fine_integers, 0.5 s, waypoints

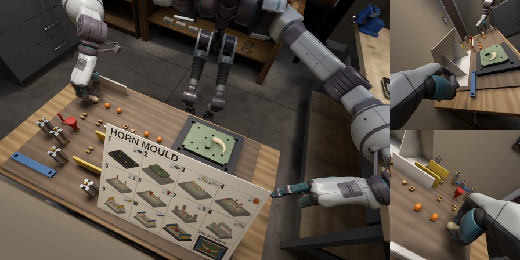R 631 -474 845, 3 -1 -100, 97 -23 3, 5, tips 21 41 153, 24 78 155, 9 54 88. L 929 302 954, 3 -14 -99, -26 95 -14, 0, tips 44 -96 117, 40 -136 150, 8 -50 80. Base. Camera 1135 -41 1494, -57 1 -82, -16 98 13
63056,-47406,84521,24384,19326,253,497,2144,4059,15270,2383,7756,15485,899,5437,8755,92879,30209,95355,-4164,30993,-2192,0,4397,-9553,11736,3985,-13634,14989,772,-4977,8014,0,0,0

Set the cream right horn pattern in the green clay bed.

64054,-41077,89429,24380,19333,249,0,2239,5448,14872,2614,6244,15012,903,5434,7985,92859,30229,95374,-4163,30990,-2197,0,4387,-9548,11732,3955,-13545,14958,769,-4979,8003,8,4,3
